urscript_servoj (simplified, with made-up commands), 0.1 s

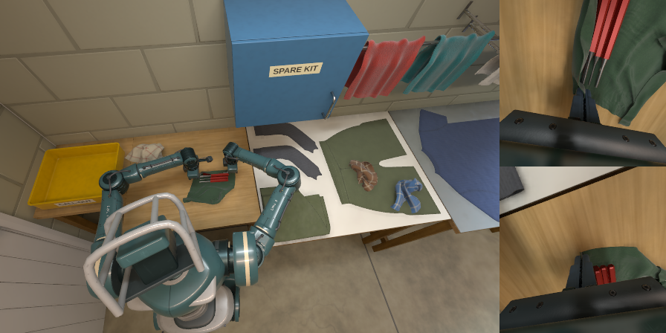R joints 98 37 -110 91 -87 73 -38, 516 -184 28, 7 1 -100, -100 -1 -7, 2. L joints 89 12 -94 82 86 -85 -19, 490 3 41, 6 1 -100, -100 -1 -6, 2. Torso joints 323. Base. Camera -56 -201 1080, 49 -6 -87, -9 -100 2
right: servoj([1.7166, 0.6505, -1.9123, 1.5891, -1.5098, 1.2709, -0.6589])
right: rq_move(251)
left: servoj([1.5573, 0.2132, -1.6437, 1.4387, 1.5043, -1.4841, -0.3279])
left: rq_move(251)
set_torso([0.323])
set_base([0.000, 0.000, 0.0000])

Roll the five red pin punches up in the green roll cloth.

right: servoj([1.7507, 0.6971, -1.9147, 1.6927, -1.5662, 1.2480, -0.5893])
right: rq_move(252)
left: servoj([1.5759, 0.2287, -1.6510, 1.4969, 1.4590, -1.4701, -0.2795])
left: rq_move(255)
